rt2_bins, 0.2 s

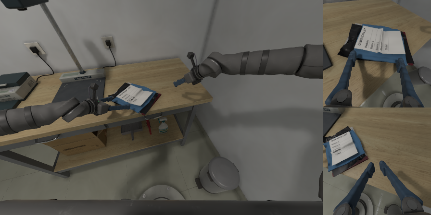R 655 -95 126, 52 46 -72, 66 -75 0, 15. L 555 253 58, 72 -39 -58, -48 -88 0, 124. Camera 99 0 525, 67 0 -74, 0 -100 0

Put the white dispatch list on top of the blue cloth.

0 128 128 128 128 128 128 223 128 128 115 127 127 128 1
